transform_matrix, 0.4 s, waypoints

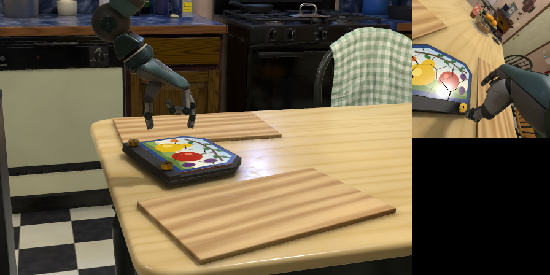R 346 13 876, 2 -5 -100, 100 6 2, 47, tips 15 4 124, 15 89 125, 6 44 75. Base. Camera 409 -1138 1198, 1 96 -29, 100 0 2
matrix: -0.063 0.998 0.021 0.346 0.997 0.064 -0.047 0.013 -0.048 0.018 -0.999 0.876; gripper: 0.047; thumb: 0.015 0.004 0.124; index: 0.015 0.089 0.125; middle: 0.006 0.044 0.075
base: 0.000 0.000 0.000

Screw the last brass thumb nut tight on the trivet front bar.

matrix: -0.048 0.999 -0.002 0.353 0.999 0.048 -0.003 0.028 -0.003 -0.002 -1.000 0.916
